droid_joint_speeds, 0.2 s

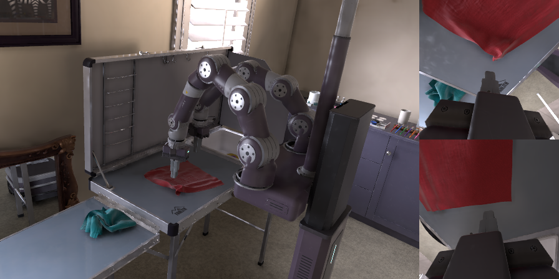R joints -6 41 25 73 0 41 -74, 524 -141 879, -1 0 -100, 98 -18 -1, 0. L joints -8 26 29 100 0 25 -62, 426 138 888, 0 0 -100, -94 -35 0, 0. Torso joints 713. Base. Camera -389 1166 1580, 51 -78 -37, -81 -58 11

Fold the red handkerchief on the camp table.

[0.00, 0.22, -0.07, -0.22, -0.01, 0.01, 0.00, 1.00, -0.08, 0.12, 0.04, -0.06, 0.02, -0.06, 0.00, 1.00, 0.000, 0.000, 0.000, 0.00]
